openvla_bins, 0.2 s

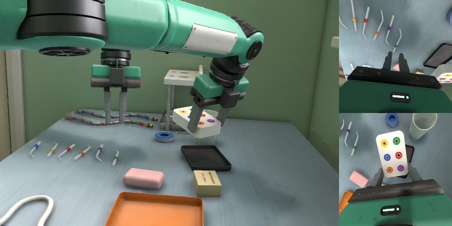R 83 22 820, -22 77 60, 84 -15 51, 67. L -126 14 852, -2 100 0, 97 2 22, 20. Camera 322, 5 -97 -24

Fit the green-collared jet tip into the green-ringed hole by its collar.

128 128 128 128 128 128 133 130 145 124 126 150 131 47
